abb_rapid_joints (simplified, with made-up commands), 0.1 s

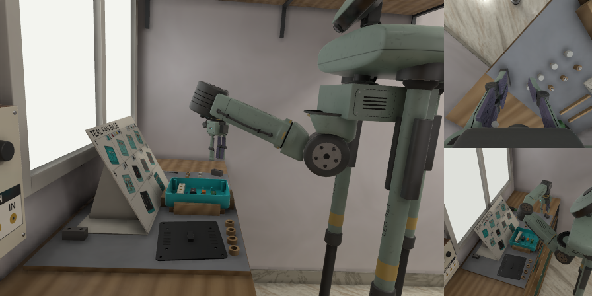R joints 18 109 93 85 71 89 -57, 495 -498 874, 0 1 -100, 71 71 0, 40. Torso joints 585. Base. Camera 536 751 1144, -5 -98 -19, -100 4 6
MoveAbsJ [18.2,108.9,93.4,84.8,70.7,88.9,-57.2], v10, fine, tool0;
g_MoveTo 40.2;
Set_torso [585.2];
Set_base [0.0,0.0,0.0];

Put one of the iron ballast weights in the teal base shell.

MoveAbsJ [24.3,107.2,96.3,79.0,72.2,87.3,-62.8], v300, fine, tool0;
Set_base [-0.1,0.1,0.0];
